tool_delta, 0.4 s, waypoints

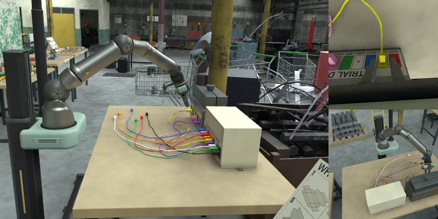R 148 437 1706, 37 93 6, -14 0 99, 28. Base. Camera 533, 1 27 96, 100 -3 0

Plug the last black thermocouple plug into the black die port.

R558525455480500449501 B500500500
